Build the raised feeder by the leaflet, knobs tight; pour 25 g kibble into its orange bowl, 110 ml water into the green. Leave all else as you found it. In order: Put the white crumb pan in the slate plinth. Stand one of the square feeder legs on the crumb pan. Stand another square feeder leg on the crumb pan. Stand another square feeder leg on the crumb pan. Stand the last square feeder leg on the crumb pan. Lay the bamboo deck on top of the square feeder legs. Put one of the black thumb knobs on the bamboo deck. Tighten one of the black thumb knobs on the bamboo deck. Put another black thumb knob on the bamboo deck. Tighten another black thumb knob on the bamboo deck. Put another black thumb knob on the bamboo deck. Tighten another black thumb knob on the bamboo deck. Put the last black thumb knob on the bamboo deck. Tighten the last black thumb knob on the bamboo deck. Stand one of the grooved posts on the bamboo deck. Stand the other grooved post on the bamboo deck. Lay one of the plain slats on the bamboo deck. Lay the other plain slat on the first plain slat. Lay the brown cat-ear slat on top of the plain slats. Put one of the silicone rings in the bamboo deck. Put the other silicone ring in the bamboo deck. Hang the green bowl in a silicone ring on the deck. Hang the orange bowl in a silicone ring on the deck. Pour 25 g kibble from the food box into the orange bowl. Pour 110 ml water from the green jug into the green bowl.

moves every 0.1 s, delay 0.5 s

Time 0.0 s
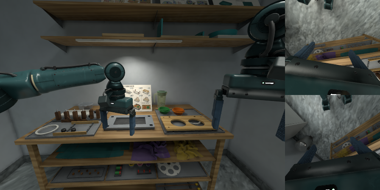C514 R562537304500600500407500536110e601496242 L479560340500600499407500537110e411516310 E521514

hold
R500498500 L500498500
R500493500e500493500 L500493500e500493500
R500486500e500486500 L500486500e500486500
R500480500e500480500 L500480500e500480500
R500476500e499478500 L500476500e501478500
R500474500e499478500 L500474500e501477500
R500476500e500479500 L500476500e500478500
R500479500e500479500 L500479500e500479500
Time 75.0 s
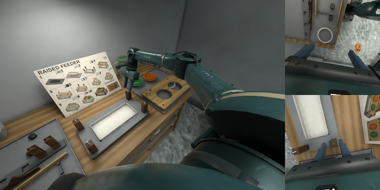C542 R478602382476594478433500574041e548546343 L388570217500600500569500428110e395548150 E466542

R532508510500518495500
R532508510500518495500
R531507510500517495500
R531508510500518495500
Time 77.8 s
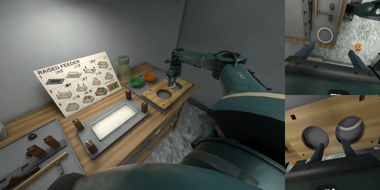C542 R555615406500600500572500570056e579547336 L388570217500600500569500428110e395548150 E466542

R500512500
hold
hold
R500499500500500500460
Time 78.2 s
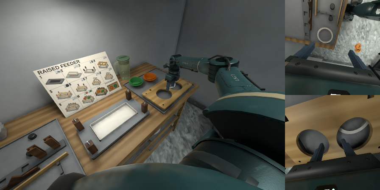C542 R554627407500600500572500569056e575552337 L388570217500600500569500428110e395548150 E466542

R500499500500500500460
R500500500500500500460
R500500500500500500460
R500500500500500500462
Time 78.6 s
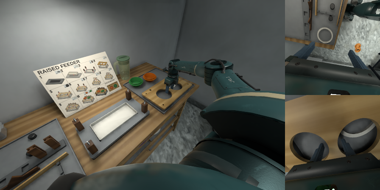C542 R554631407500600501571499570056e574553337 L388570217500600500569500428110e395548150 E466542

hold
hold
hold
R500485500
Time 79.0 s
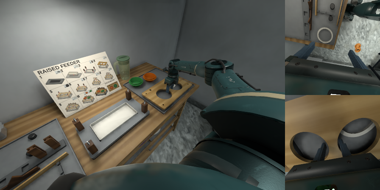C542 R554631407500600501571499570033e575553337 L388570217500600500569500428110e395548150 E466542

R499469500
R498453501
R496447498
R486450490e513477496
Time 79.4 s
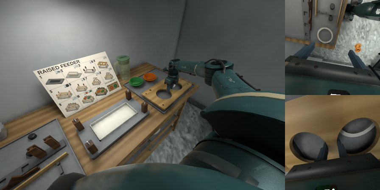C542 R554631406500600501572500570030e575553337 L388570217500600500569500428110e395548150 E466542

R475459481
R465474474
R459486470
R457494468499500501500
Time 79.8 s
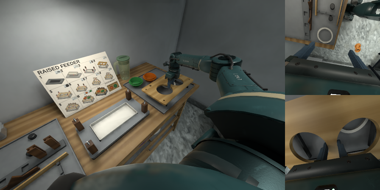C542 R554615406501600501571499570029e579546336 L388570217500600500569500428110e395548150 E466542

R456495466
R456496466
R456496467e489495504
R456496467
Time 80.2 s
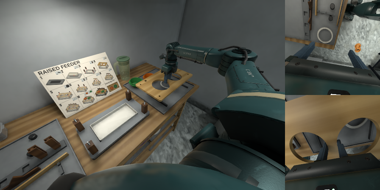C542 R540604396501600501572499570029e583542334 L388571217500600500569500428110e395548149 E466542

R456495467
R457495467
R456496467
R456496467
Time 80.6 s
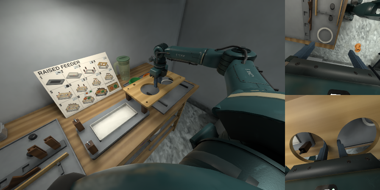C542 R522602382501600500572499570029e581540336 L388570217500600500569500428110e395548150 E466542

R456496467
R456495466e469495507
R457495467e466494506
R456495467
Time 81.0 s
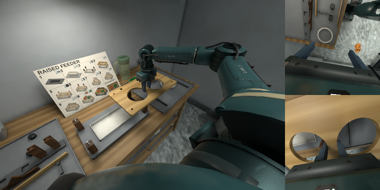C542 R503600368500600500572499570029e572539339 L388570217500600500569500428110e395547150 E466542

R457496467
R458497467
R461498471
R473506480
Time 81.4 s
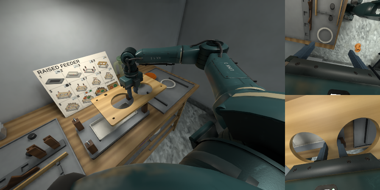C542 R485598354500600500572500570029e559537342 L388569217500600500569500428110e395547150 E466542

R488514491
R498512498
hold
hold
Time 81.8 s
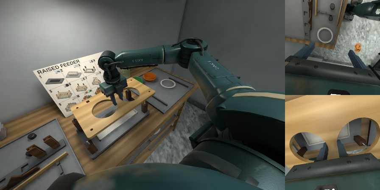C542 R467598340501600500572500570029e542537343 L388569217500600500569500428110e395547150 E466542

hold
hold
hold
R501500500
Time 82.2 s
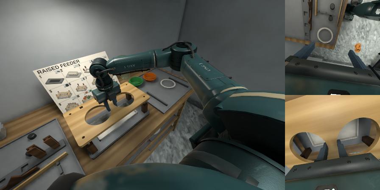C542 R464602338500600500572500570029e538539343 L388569217500600500569500428110e395547150 E466542

R501503499501501500500
R501504499
R501504499
R501504499
R502504499
R501504500
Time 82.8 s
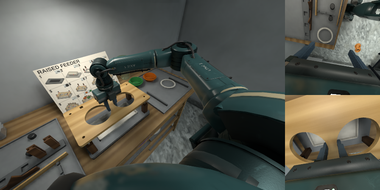C542 R464603338500600500572500570029e539539343 L388569217500600500569500428110e395547150 E466542

R501504500
R500504500
R500503500
R500503500
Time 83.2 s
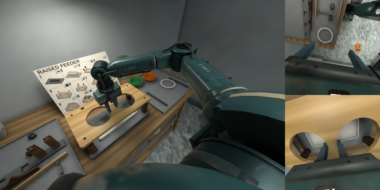C542 R464605337500600500572500569029e539541343 L388569217500600500569500428110e395547150 E466542

R500504500
R500504500
R500504500
R500504500
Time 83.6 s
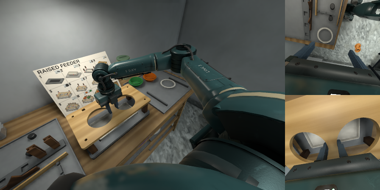C542 R465607337500600500572499569029e539542343 L388569217500600500569500428110e395547150 E466542

R500504500
R500504500
R500504499
R500503499
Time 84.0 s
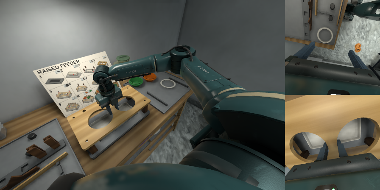C542 R465610337500600500572500569029e539543343 L388569217500600500569500428110e395547150 E466542

R500503500
hold
R500499500
hold
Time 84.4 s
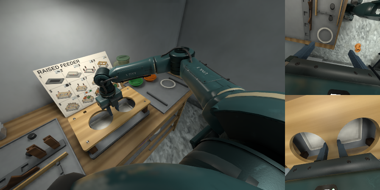C542 R465612337501600500572499569029e538544343 L388569217500600500569500428110e395547150 E466542

hold
hold
hold
hold
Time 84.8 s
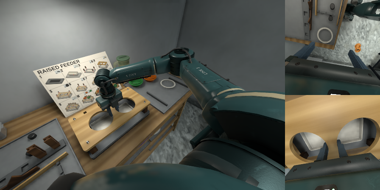C542 R465612338500600500572500569029e538544343 L388569217500600500569500428110e394547150 E466542

R500500500500500500517 L500501500
R501498500 L501502499
R501488498500498500500 L501502499
R501477495500495500500
R501472489500490500500
R502473483500485500500
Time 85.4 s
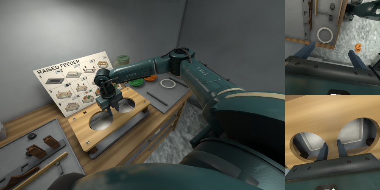C542 R465612337500600500572500569032e539544343 L388569217500600500569500428110e395547150 E466542

R503474480500482499500
R503474480500481499500
R502474480500481500500
R502475481500482500500
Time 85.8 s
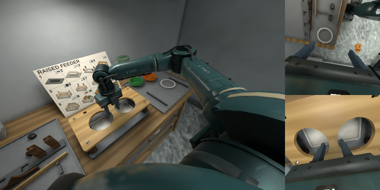C542 R465604335500600500566500575046e540540343 L388570217500600500569500428110e395548150 E466542

R502480484499485500500
R501485489499489500500
R501493494
R500497498500498499500
